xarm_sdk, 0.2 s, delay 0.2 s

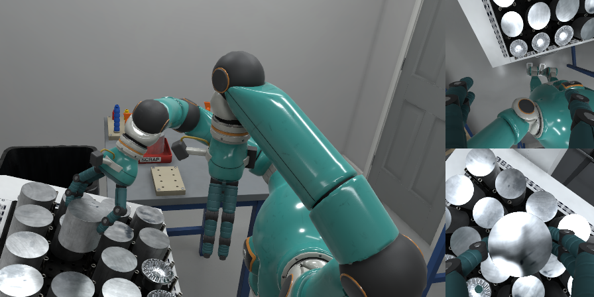R 524 128 1121, 44 37 -82, 82 -54 20, 73, tips 0 -46 145, 12 44 147, -12 45 147. L 263 264 1244, 0 0 -100, 0 -100 0, 126, tips 0 75 145, 12 -74 147, -12 -74 147. Base. Camera 276 811 1630, -1 -90 -43, -99 -5 12
right.set_servo_cartesian([524.4, 128.1, 1120.9, 166.5, -32.6, 64.1])
right.set_gripper_position(494)
right.move_thumb(0.0, -45.8, 145.4)
right.move_index(11.5, 44.2, 146.7)
right.move_middle(-11.5, 45.0, 146.6)
left.set_servo_cartesian([263.0, 264.2, 1244.1, -179.9, 0.0, 0.0])
left.set_gripper_position(850)
left.move_thumb(0.0, 75.2, 145.4)
left.move_index(11.5, -74.1, 146.5)
left.move_middle(-11.5, -74.1, 146.5)
base.move(0.0, 0.0, 0.0)

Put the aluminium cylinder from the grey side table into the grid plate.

right.set_servo_cartesian([527.5, 129.9, 1111.4, 166.3, -32.9, 64.1])
right.set_gripper_position(397)
right.move_thumb(0.0, -7.4, 135.5)
right.move_index(11.5, 13.1, 140.4)
right.move_middle(-11.5, 14.5, 140.9)
left.set_servo_cartesian([262.0, 263.7, 1244.6, -180.0, 0.0, 0.0])
